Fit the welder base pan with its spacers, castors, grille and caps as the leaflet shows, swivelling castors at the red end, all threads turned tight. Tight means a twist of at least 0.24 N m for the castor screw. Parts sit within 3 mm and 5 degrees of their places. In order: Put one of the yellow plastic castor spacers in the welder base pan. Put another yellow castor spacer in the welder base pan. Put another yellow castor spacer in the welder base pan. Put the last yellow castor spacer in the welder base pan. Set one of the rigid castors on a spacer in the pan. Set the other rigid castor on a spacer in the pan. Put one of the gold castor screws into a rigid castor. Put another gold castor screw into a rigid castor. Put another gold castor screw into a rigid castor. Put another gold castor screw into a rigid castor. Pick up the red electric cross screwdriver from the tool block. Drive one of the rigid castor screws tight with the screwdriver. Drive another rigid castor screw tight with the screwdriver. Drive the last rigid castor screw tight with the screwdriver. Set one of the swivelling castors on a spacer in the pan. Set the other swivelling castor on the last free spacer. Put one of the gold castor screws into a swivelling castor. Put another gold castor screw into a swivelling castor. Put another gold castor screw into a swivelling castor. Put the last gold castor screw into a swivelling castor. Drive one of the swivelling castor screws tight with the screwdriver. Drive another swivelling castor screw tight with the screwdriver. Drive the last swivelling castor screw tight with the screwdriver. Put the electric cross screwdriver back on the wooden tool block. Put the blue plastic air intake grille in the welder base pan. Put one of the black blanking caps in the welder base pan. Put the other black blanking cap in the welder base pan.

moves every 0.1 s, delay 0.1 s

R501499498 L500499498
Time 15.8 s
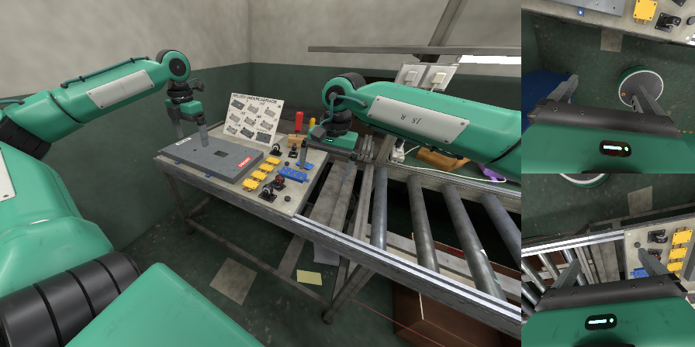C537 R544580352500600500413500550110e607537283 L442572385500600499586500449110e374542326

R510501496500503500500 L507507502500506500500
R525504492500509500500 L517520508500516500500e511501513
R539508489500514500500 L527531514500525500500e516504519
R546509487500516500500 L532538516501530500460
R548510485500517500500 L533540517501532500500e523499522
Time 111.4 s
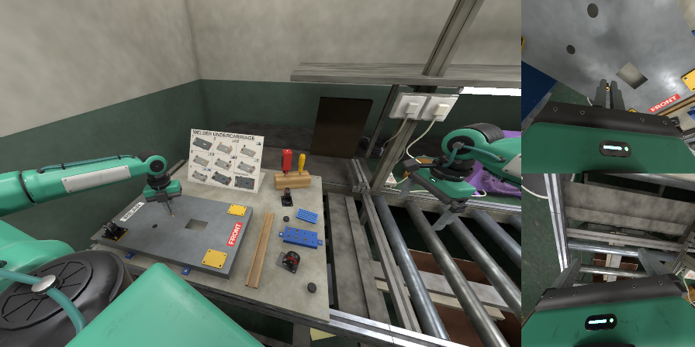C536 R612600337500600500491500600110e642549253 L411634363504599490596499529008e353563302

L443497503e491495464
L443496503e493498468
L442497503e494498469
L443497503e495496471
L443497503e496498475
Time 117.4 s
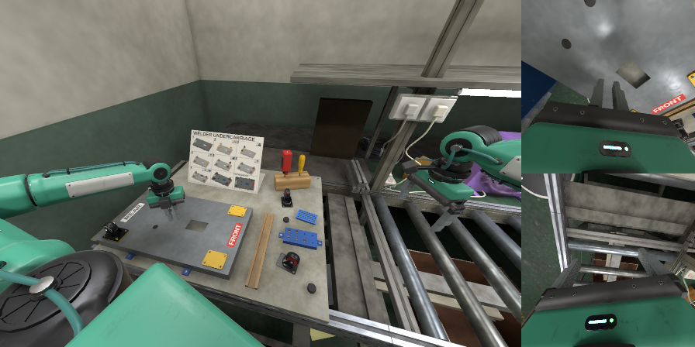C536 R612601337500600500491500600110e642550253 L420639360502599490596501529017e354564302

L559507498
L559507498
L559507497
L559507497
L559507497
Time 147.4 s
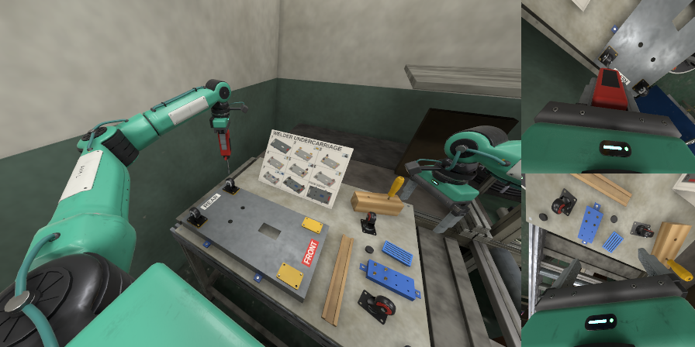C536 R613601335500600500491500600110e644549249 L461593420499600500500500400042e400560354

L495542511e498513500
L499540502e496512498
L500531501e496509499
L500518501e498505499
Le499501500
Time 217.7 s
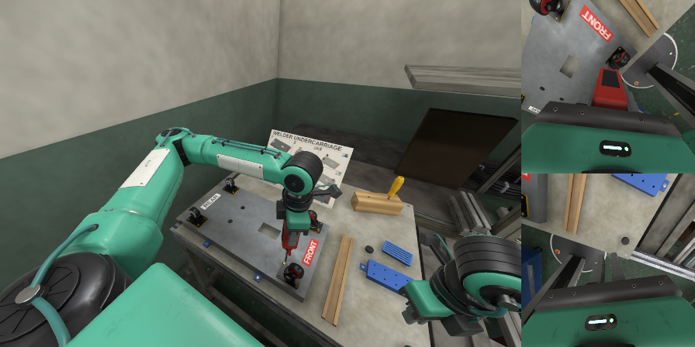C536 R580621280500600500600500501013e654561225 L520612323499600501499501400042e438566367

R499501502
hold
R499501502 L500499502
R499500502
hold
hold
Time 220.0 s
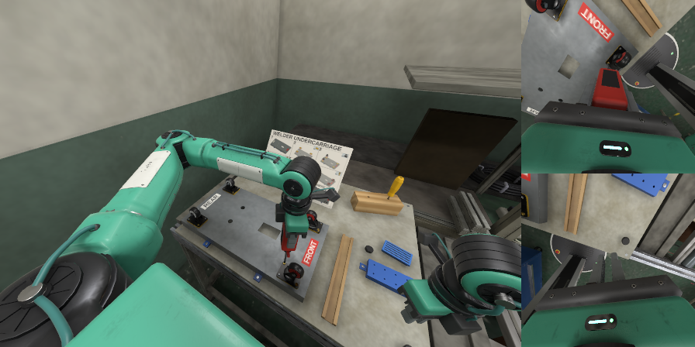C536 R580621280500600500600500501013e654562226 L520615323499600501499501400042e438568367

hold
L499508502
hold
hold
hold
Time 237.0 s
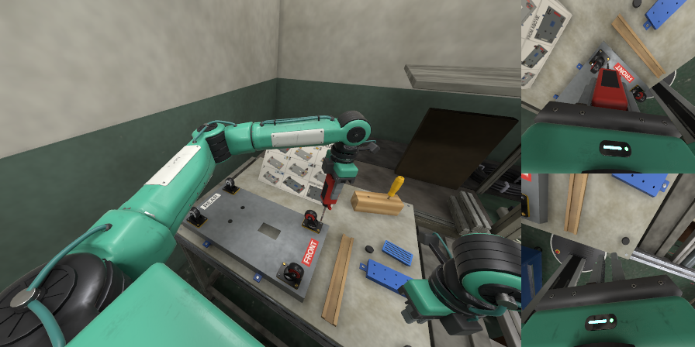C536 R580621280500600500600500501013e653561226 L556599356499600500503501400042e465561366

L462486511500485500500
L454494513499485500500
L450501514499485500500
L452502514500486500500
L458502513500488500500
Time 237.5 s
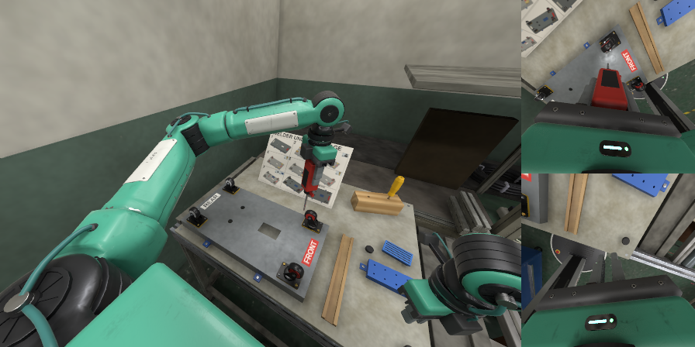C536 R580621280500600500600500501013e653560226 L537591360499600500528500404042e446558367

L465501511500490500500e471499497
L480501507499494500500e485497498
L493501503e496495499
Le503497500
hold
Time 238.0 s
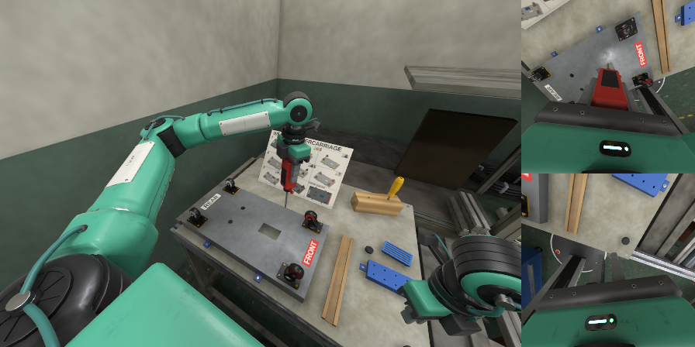C536 R580621280500600500600500501013e654561226 L523592364500600500541500409042e432559366

hold
B501496492
B503488477
B504478461
L505502502 B505471448
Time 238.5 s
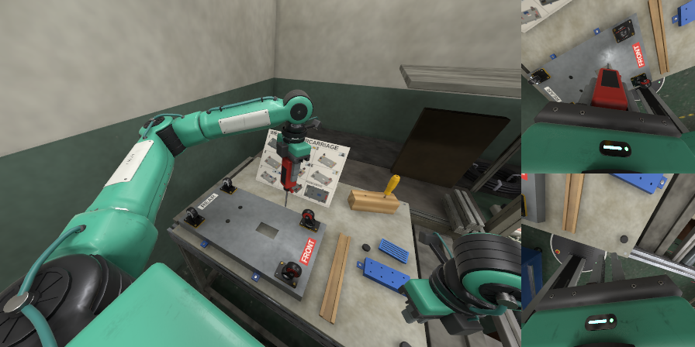C536 R581620280500600500600500501013e655561226 L523591364500600500541500409042e433558366

B506467438
B507465431
L494501503500499500500 B507464429
B506464430
B505465433
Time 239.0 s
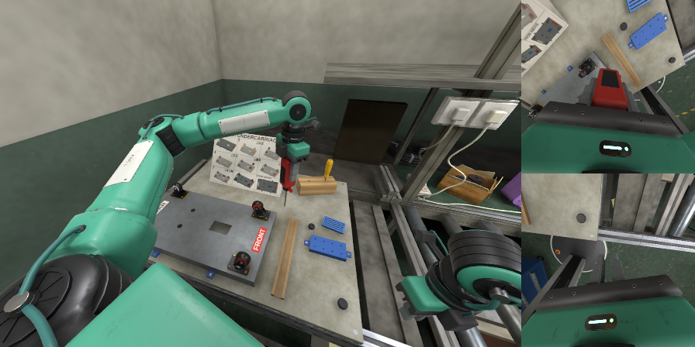C536 R579621282500600500600500500013e654561224 L522591366499600500541500409042e435559368

B505470443
B505476455
B503484471
B501493487
hold
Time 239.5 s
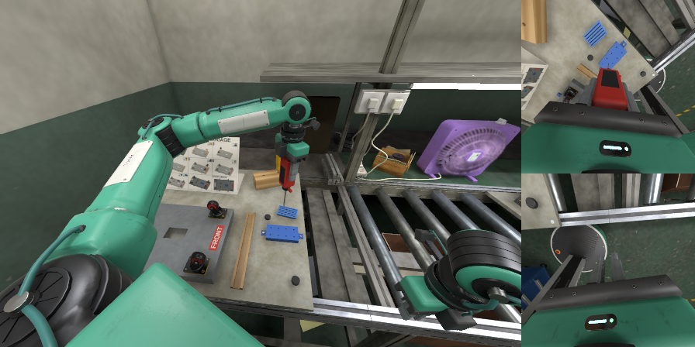C536 R579621282499600501600501501013e651561229 L521591366499600500542501409042e430559368

hold
hold
R503503501
hold
hold
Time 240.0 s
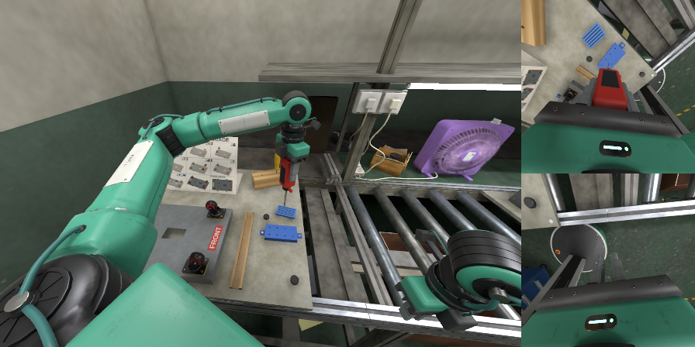C536 R580621282500600500600500501013e652561229 L522591366499600500542500409042e431559367

hold
L480501507
L461501511
L447501515
L443500516
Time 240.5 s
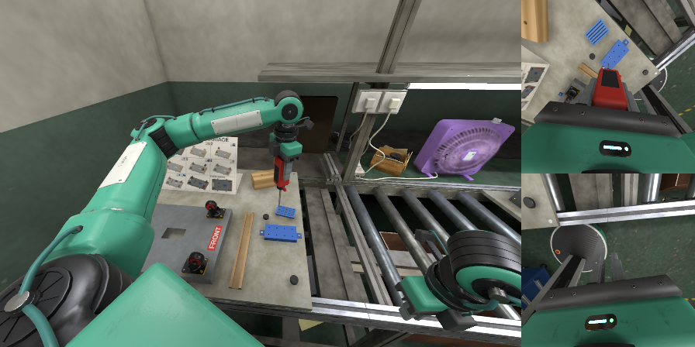C536 R579621282500600500600500501013e652561230 L514591368499600500542501409042e423559366

L442501516
L443501516e455498480
L443501516e458497478
L443500517e459499476
L442501517
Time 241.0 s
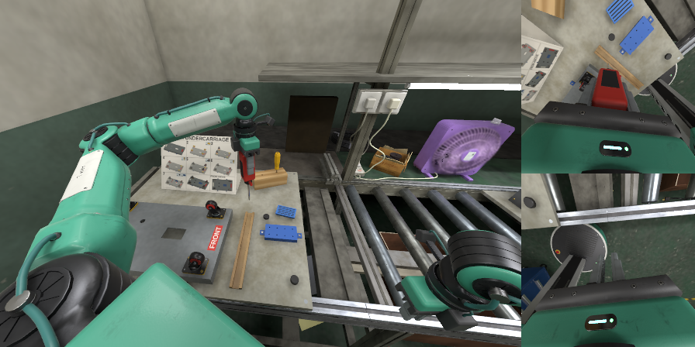C536 R580621282500600500600500501013e653561229 L485591375500600500542500409042e397561355

L442501516
L443501516
L444502516
L448510515
L456521513
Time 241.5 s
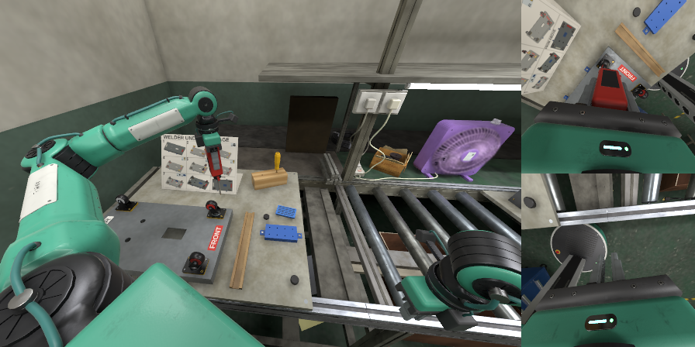C536 R580621282500600500600500501013e653561229 L455591382500600500542500409042e378564340

L474533508
L491540504
L500538502
L501529502
L500516501
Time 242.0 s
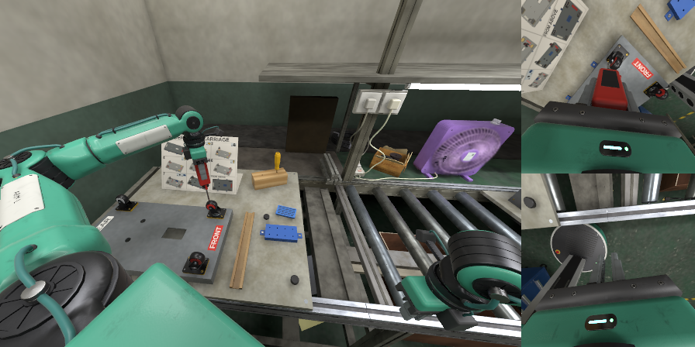C536 R580621282500600500600500501013e653561229 L444607385499600500542500409042e370566332

L499507501
hold
hold
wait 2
L501501502
hold
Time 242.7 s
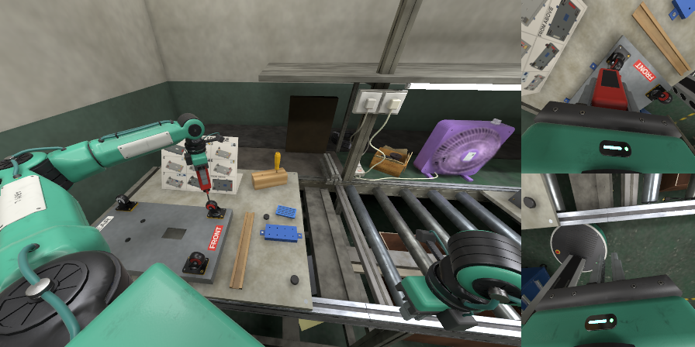C536 R580621282500600500600500501013e653561229 L443611385499600500542500409042e370566332

L501501502
hold
hold
hold
L500506501
L500510500
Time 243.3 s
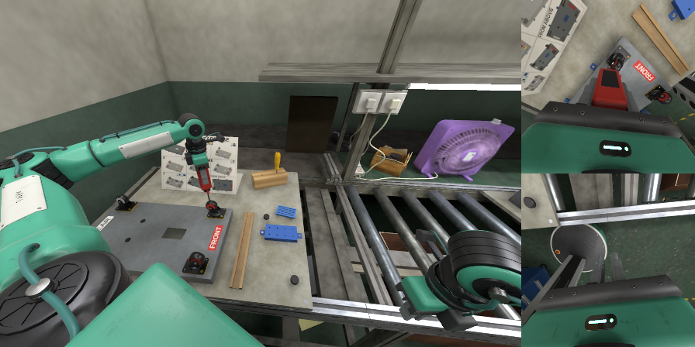C536 R580621282500600500600500501013e653561229 L444611386499600500542500409042e370567332

L499509501
hold
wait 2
L500502501
L500505501
L500508501
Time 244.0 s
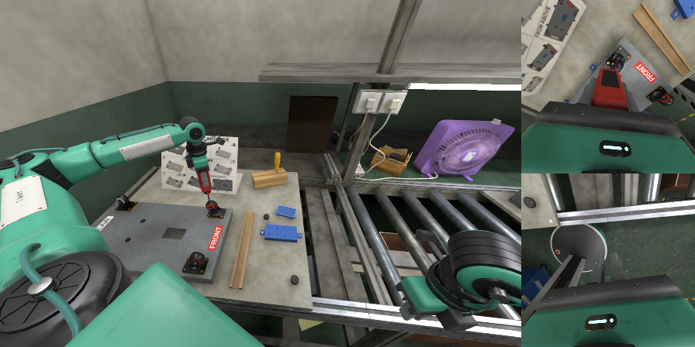C536 R580621282500600500600500501013e653561229 L444614385499600500542500409042e370567332

L500509502
L500510502
L499511502
hold
L499511502
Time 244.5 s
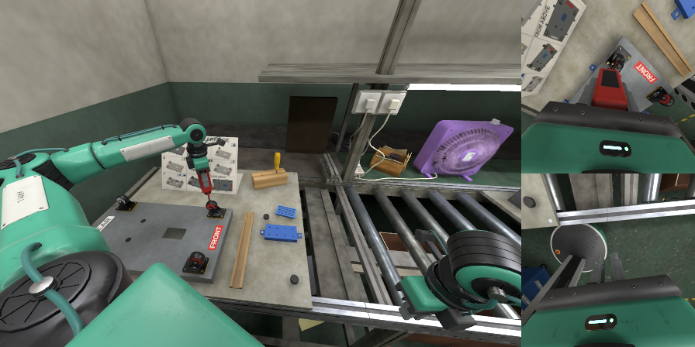C536 R580621282500600501600500501013e653561230 L444615386499600500542501409042e370567333

hold
hold
hold
hold
hold
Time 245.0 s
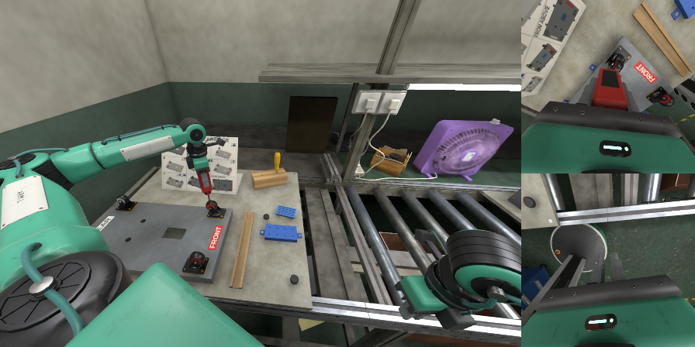C536 R580621283500600500600500501013e653561231 L444615386499600500542500409042e370567333

hold
hold
hold
hold
hold
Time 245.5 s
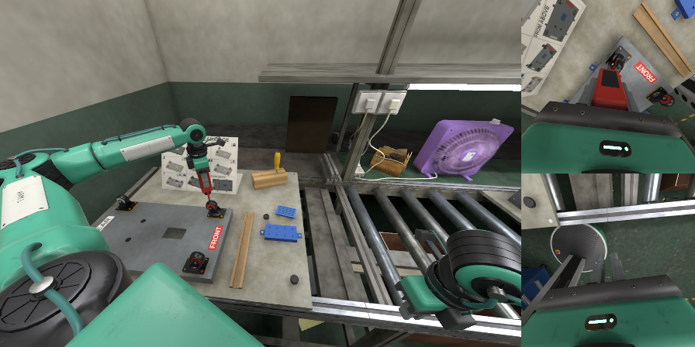C536 R580621282500600500600500501013e653561230 L444615386499600500542500409042e370567333

L500510502
hold
L499511502
hold
hold
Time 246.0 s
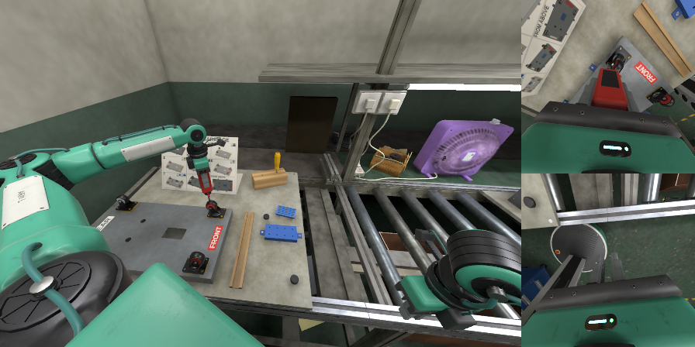C536 R580621282500600500600500501013e653561230 L444615386499600500542500409042e370567333

hold
hold
hold
hold
hold
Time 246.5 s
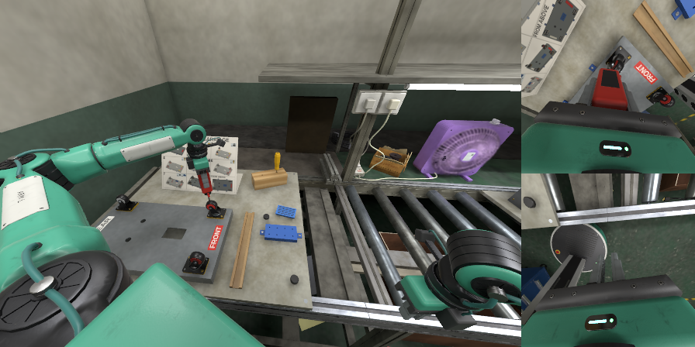C536 R580621282500600500600500501013e653561230 L444615386499600500542500409042e370567333

L500510501
hold
L500511502
hold
hold
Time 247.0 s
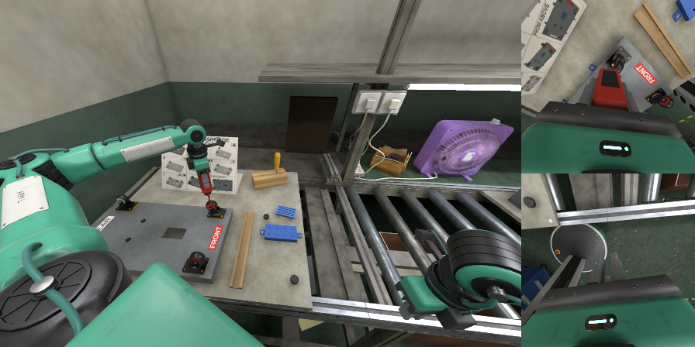C536 R580621283500600501600500501013e653561231 L444616386499600500544500410042e370567333

L499510502500503500500
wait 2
L499505501500501500500
L499498501500499500500
L499485502500498500500
L500468501
L501454500
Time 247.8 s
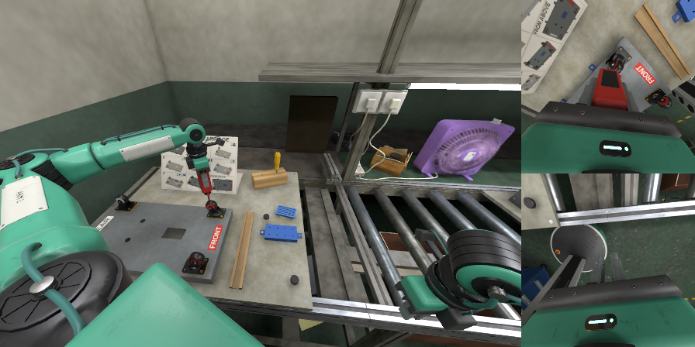C536 R580621282500600500600500501013e653561229 L444614385500600500545500411042e370567331

L502452502
L511463513499502500500
L522479525499504500500
L532495534500504500500
L536506537500503500500e535497530
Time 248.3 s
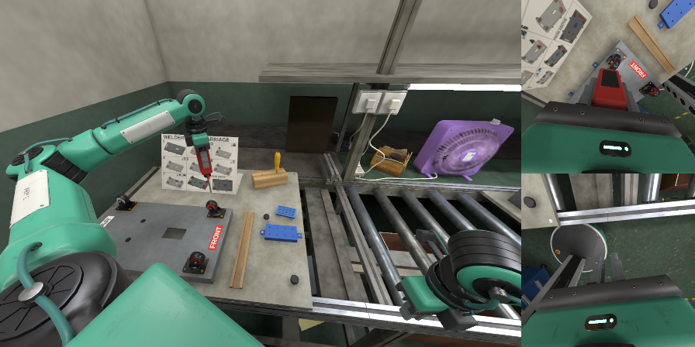C536 R580621282500600500600500501013e653561230 L448593390499600499543500410042e377565340

L537511537500503500500e537497529
L537511538501503500500e537498527
L536511538501503500500
L537511539501503500500
L538512539500504500500
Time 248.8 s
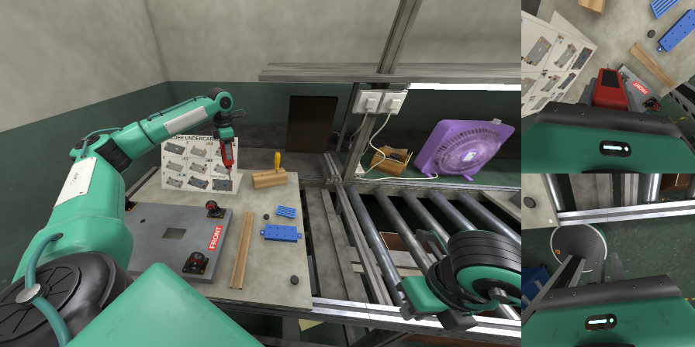C536 R580621282500600500600500501013e653561229 L466597408499600499538500408042e396566355

L538512539500504500500
L537512538501503500500
Re503500487 L537512538501503500500e548495515
L537512539501503500500e551493512
L536511539501503500500
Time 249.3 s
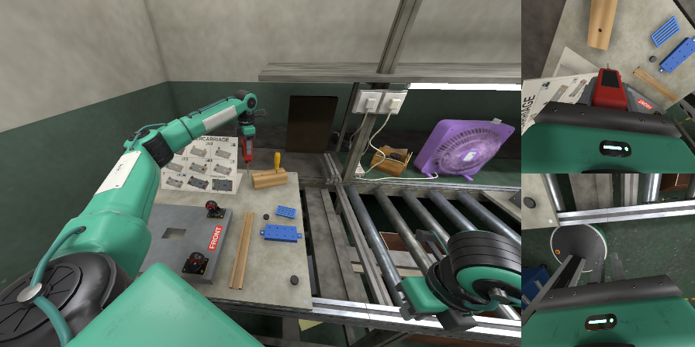C536 R580621282500600500600500501013e652561229 L486602427499600499532500405042e421566365

L534511536501503500500
L530509532501503500500
L518506521
hold
L499501504
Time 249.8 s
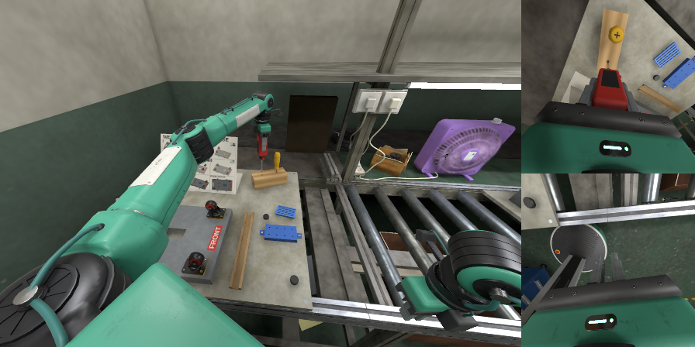C536 R579621282500600500600500501013e652560229 L501606442499600499528500404042e449564369

hold
L500503503
L501509501
L501515500
L500518501
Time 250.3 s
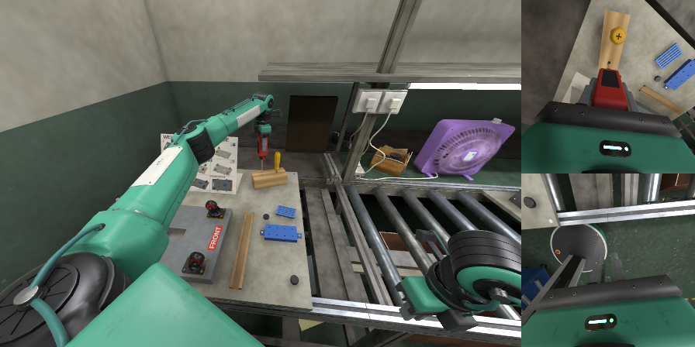C536 R579621282500600500600500501013e652560229 L501607443499600500528501404042e449565369

L500518502
L500522502
L500526502
L500528502
L500526503e494507499
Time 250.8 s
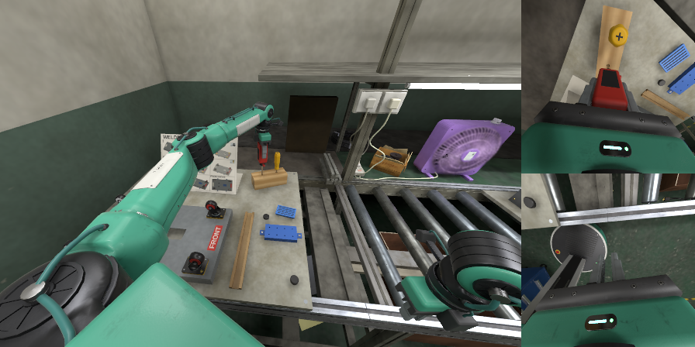C536 R579621282500600500600500501013e652560229 L501618442499600500528501404042e448571369

L500521503e494503499
L500515502
L500508502
L500504503
L500504503
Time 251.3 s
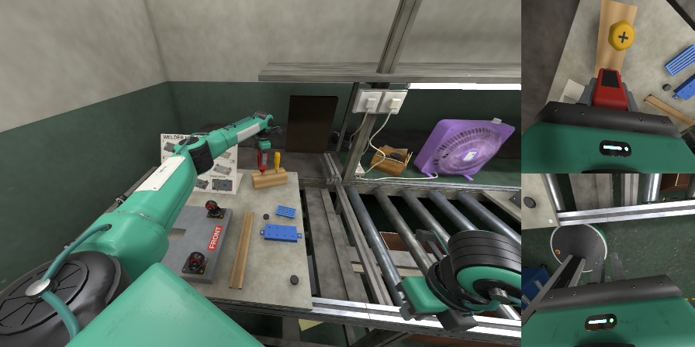C536 R579621282500600500600500501013e652560229 L501626442499600500528501404042e447574369

hold
L500502503
hold
hold
hold
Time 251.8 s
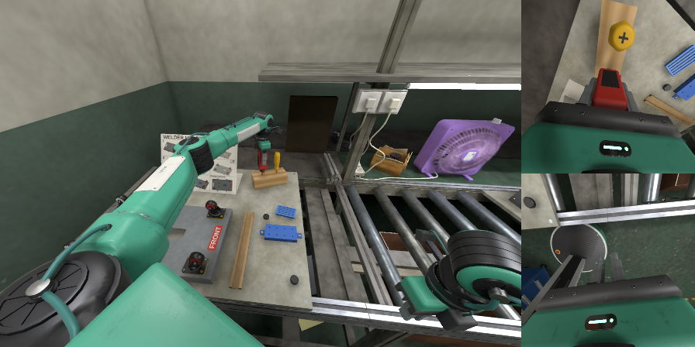C536 R579621282500600500600500501013e652560229 L501626442499600500528501404042e448574369

L500503502500500500516
hold
hold
L500502503
L500501503
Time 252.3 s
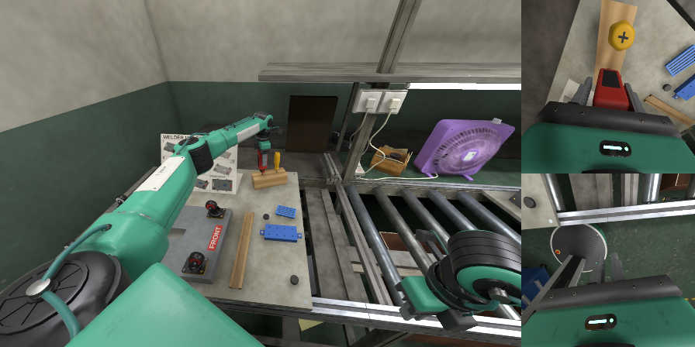C536 R579621282500600500600500501013e652560229 L501626442499600500528501404058e447574369

L501491503
L501478503
L501463503
L501455501
L506457492500494500500
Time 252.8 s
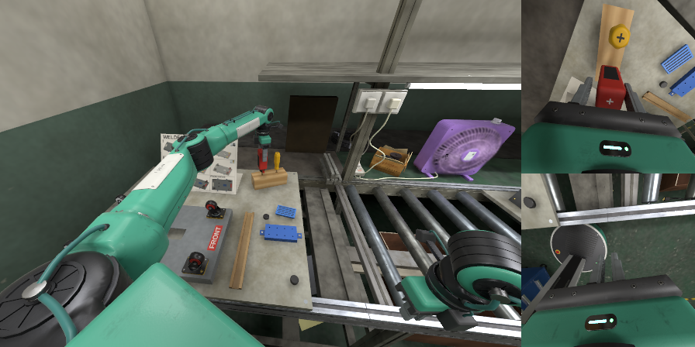C536 R579621282500600500600500501013e652560229 L501617442499600500528501404058e448570369

L512467480499487500500e485483499
L517484467499483500500e479492499
L522498459500482499540
L523512456499482499540
L523517457499482499540
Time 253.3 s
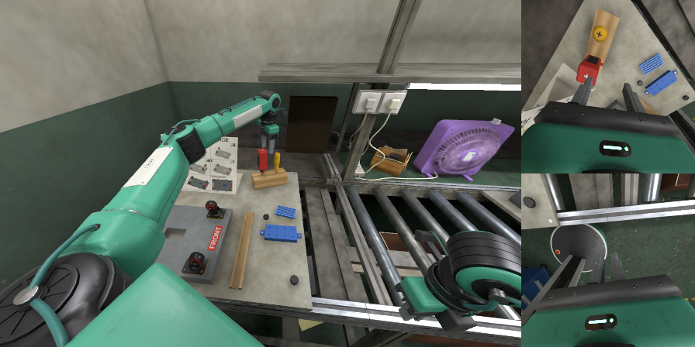C536 R579621282500600500600500501013e652560230 L508603429499600501548501412061e441565369

L521526460499482500523
L520533464499481500500
L518540468499481499500e498516499
L516546471499482499500e500516499
L513549474499483499500
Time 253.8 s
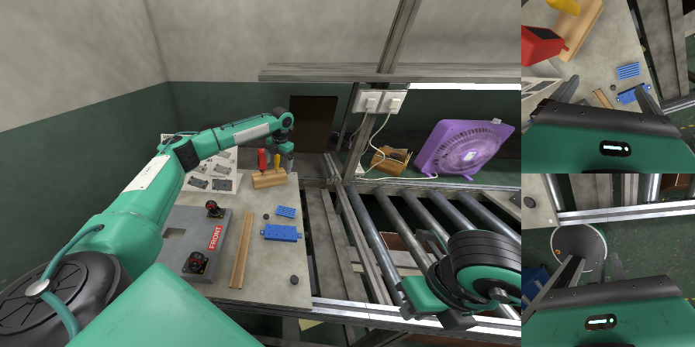C536 R579621282500600500600500501013e652560230 L518613411499600501572501430106e436574368

L513550476499484499500
L513550477499484499500
L513550476499483500500
L511547479500484500500
L510541482500487500500e507515497
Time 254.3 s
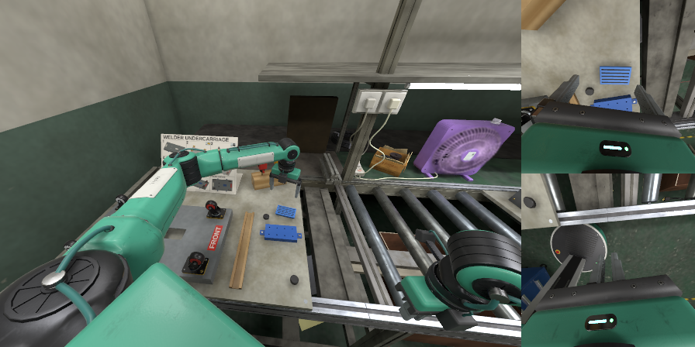C536 R579621282500600500600500501013e652560230 L525640395500600500591500458106e437586367

L506527488500492499500
hold
L500503501
hold
L500503502
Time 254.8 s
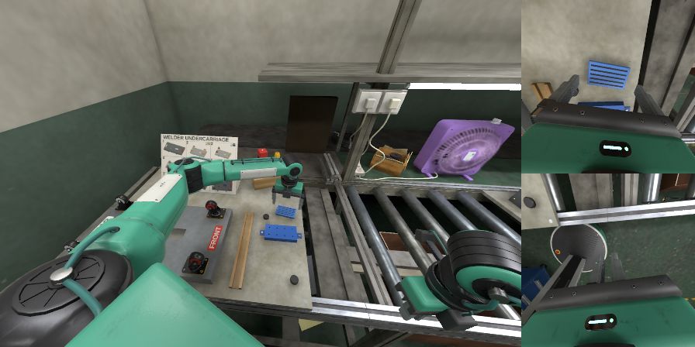C536 R579621282500600500600500501013e652560230 L528651390500600501596500470106e438591366

L500510502
L500520502499500501500
L500527501
L500528501
L500520501
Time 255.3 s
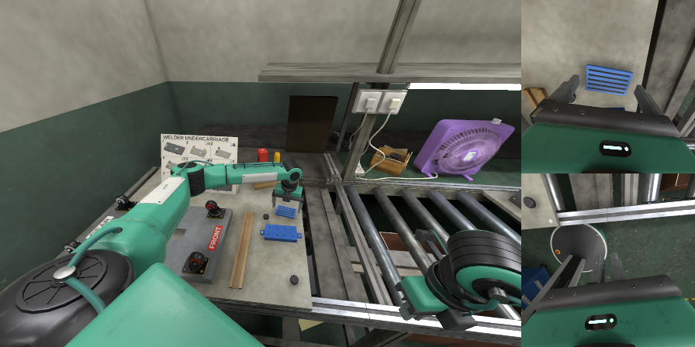C536 R579621282500600500600500501013e652560230 L528659390499600500596500470106e440594365

L500509502
hold
L500502501500500500472
hold
hold
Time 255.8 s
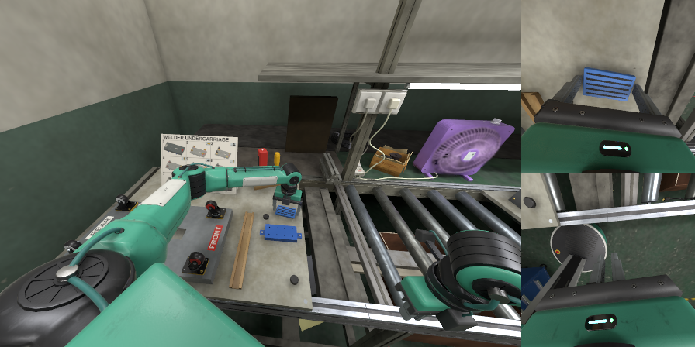C536 R579621282500600500600500501013e652560230 L528662390499600500595501470090e440596364

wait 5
L499502501
hold
L499502501
hold
hold
L500491501
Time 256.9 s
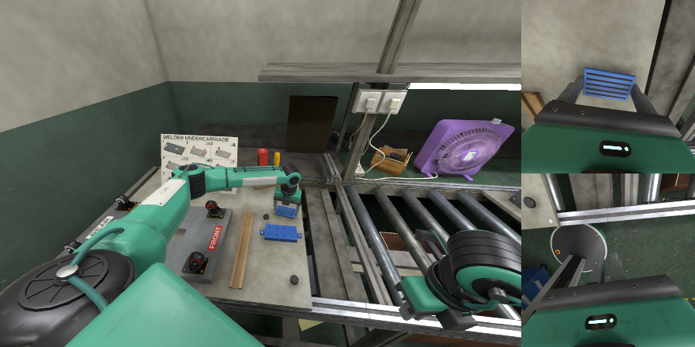C536 R579621282500600500600500501013e652560230 L528662390499600500595501470089e440596364

L497481500
L485474494500499499500
L471475485500498500500e467485500
L459481479499497500500e457485497
L452490475499497500500e453487493
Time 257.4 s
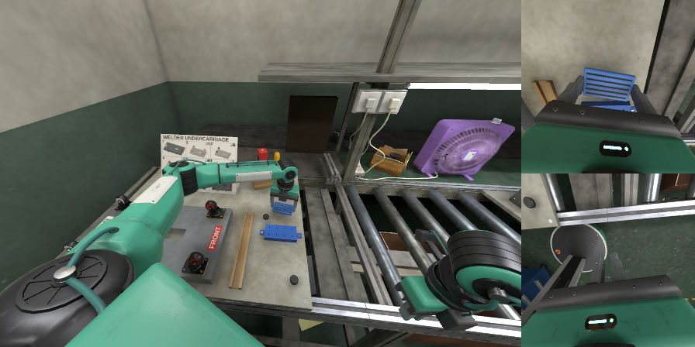C536 R579621282500600500600500501013e652560230 L524654387500600501596500471089e431592364

L449496473499497500500
L449497473499497501500
L449497474499497501500
L448496476
L446496478499498500500
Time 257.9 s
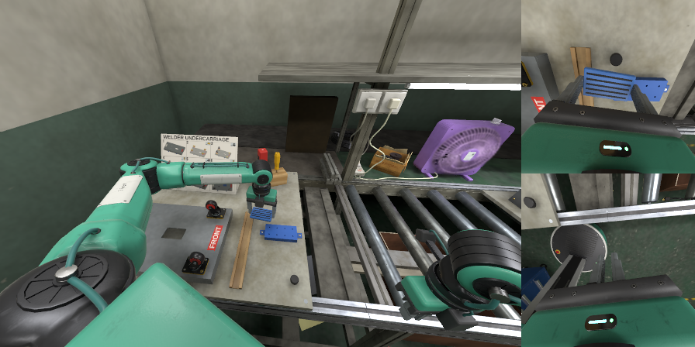C536 R579620282500600500600500501013e652560230 L497647372500600501597500477089e406586358

L445495482499497500500
L443496486499497500500
L443496489499497501500
L443495492499497501500
L442495495500497500500
